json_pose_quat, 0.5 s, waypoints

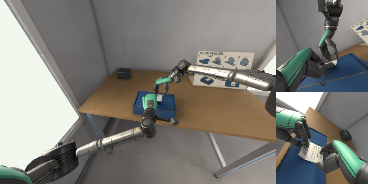R 623 -32 102, -1 0 -100, 29 96 -1, 30, tips 15 24 124, 21 70 125, 4 69 126, -13 70 121, -28 72 109. L 553 0 104, 76 -10 -64, -64 -16 -75, 0, tips 16 -37 123, 18 -47 124, 7 -45 63, -10 -42 56, -22 -41 51. Base. Camera 130 17 480, 78 15 -61, 18 -98 -2
{"right": {"position": [0.623, -0.032, 0.102], "rotation": [0.006, -0.146, -0.989, 0.003], "gripper": 0.030, "thumb": [0.015, 0.024, 0.124], "index": [0.021, 0.070, 0.125], "middle": [0.004, 0.069, 0.126], "ring": [-0.013, 0.070, 0.121], "little": [-0.028, 0.072, 0.109]}, "left": {"position": [0.553, 0.000, 0.104], "rotation": [0.240, -0.676, 0.602, -0.351], "gripper": 0.000, "thumb": [0.016, -0.037, 0.123], "index": [0.018, -0.047, 0.124], "middle": [0.007, -0.045, 0.063], "ring": [-0.010, -0.042, 0.056], "little": [-0.022, -0.041, 0.051]}, "base": [0.000, 0.000, 0.000]}

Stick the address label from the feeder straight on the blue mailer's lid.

{"right": {"position": [0.624, -0.003, 0.086], "rotation": [0.002, -0.142, -0.990, 0.001], "little": [-0.028, 0.073, 0.109]}, "left": {"position": [0.553, -0.001, 0.104], "rotation": [0.243, -0.680, 0.597, -0.349], "thumb": [0.016, -0.046, 0.120], "index": [0.019, -0.038, 0.119], "ring": [-0.010, -0.041, 0.057], "little": [-0.021, -0.041, 0.051]}}
